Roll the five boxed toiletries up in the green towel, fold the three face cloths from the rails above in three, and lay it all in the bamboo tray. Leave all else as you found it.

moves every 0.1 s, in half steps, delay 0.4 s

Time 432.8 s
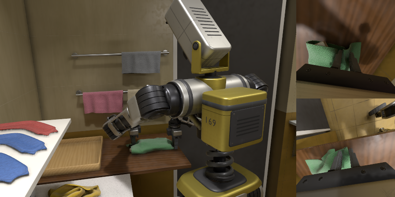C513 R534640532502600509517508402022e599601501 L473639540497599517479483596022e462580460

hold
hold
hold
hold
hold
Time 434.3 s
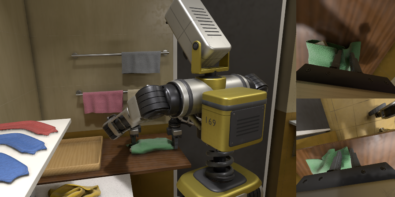C513 R534638532502600509517508402028e598601501 L473637540497599517480483596028e461579460

R483468522511500505500 L503472507506502502500
R474472535514500505500 L505476511506502502500
R465476549512500503500 L510478514506502502500
R458480559512500503500 L512482515506504502500
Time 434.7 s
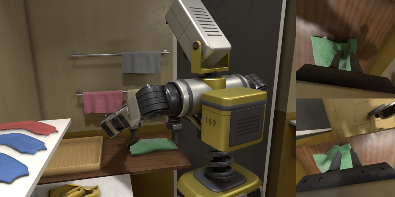C513 R534630533501599510517510402028e597599503 L473629540496598518480482596028e460577460

R456484562512500503500 L512486518506504502500
R456488562511500505500 L512492518506502502500
R461492554509500504500 L510496514504500501500
R471496543508500503500 L506498509503500499500
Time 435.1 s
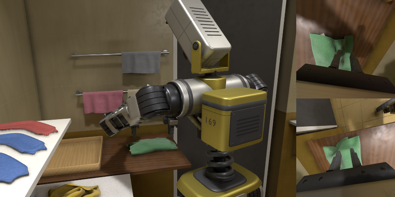C513 R528624541498598519517519403028e593596507 L475624543495597523482477596028e459576460

R480500525 L504500505
R493500510
L502500501
hold
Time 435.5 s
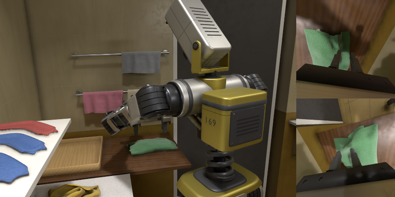C513 R519622553496596526516527405028e585590511 L477622546495596526483473595028e460575462

R500500500
hold
hold
hold
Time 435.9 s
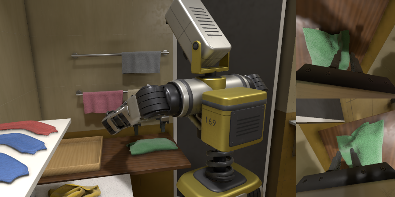C513 R518622556496596527516528405028e583588512 L477622546495596527483473595028e461575462

hold
hold
hold
hold
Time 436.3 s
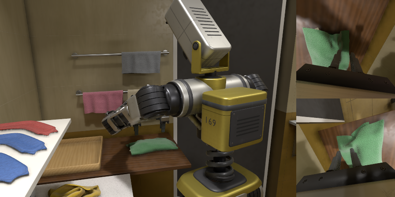C513 R518622556496596528516528405028e583588512 L477622546495596527483473595028e461575462

hold
hold
hold
hold
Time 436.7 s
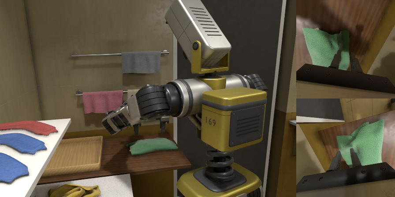C513 R517622556496596528516528405028e583588512 L477622546495596527483473595028e461575462

hold
hold
hold
L500498500
